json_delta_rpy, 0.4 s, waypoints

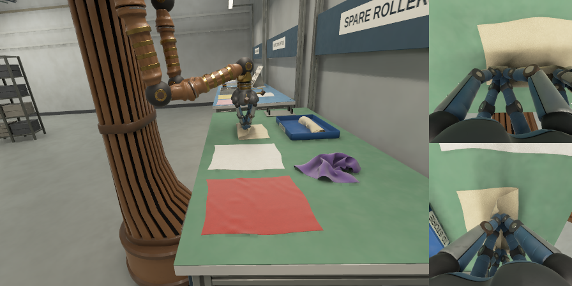R 501 -41 875, 0 0 -100, -70 72 0, 0, tips 0 -9 183, 10 0 183, 0 10 181, -12 3 184. L 495 101 867, 0 0 -100, 70 -72 0, 9, tips 0 22 177, 12 3 177, 2 -7 182, -4 6 181. Base. Camera 433 -1133 1186, -9 93 -34, 100 7 -7

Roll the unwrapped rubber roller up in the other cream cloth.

{"right": {"position": {"x": 6.8, "y": -3.4, "z": 0.5}, "rotation": {"roll": 0.1, "pitch": 0.0, "yaw": 0.0}, "thumb": {"thumb_x": 0.0, "thumb_y": -1.4, "thumb_z": -4.6}, "index": {"index_x": 0.3, "index_y": -0.3, "index_z": -4.5}, "middle": {"middle_x": 0.1, "middle_y": -0.3, "middle_z": -2.8}, "ring": {"ring_x": 2.0, "ring_y": -3.8, "ring_z": -5.6}}, "left": {"position": {"x": 7.4, "y": 2.9, "z": 2.5}, "grip": 0.14, "thumb": {"thumb_x": 0.0, "thumb_y": 0.0, "thumb_z": 2.0}, "index": {"index_x": 11.9, "index_y": -2.8, "index_z": 1.9}, "middle": {"middle_x": -2.0, "middle_y": -15.9, "middle_z": -1.9}, "ring": {"ring_x": -21.3, "ring_y": -5.7, "ring_z": -1.5}}, "base": {"forward": -0.1, "left": 0.2, "turn_left": 0.0}}
